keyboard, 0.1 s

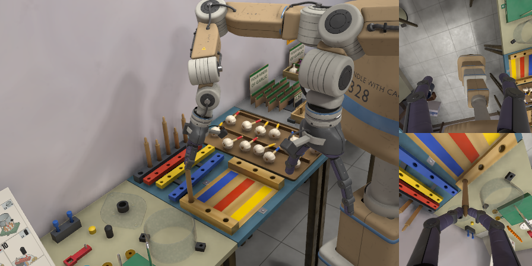R -102 813 1091, -33 94 -4, 6 -2 -100, 6, tips 0 -12 146, 0 11 146. L 176 565 660, 0 100 0, -56 0 83, 126, tips 0 75 146, 0 -74 147. Base. Camera 994, -4 54 84, 100 8 0

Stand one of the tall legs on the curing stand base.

R> r13 w4 z7 thumb 0 -3 0 index 0 2 -1 L> d1
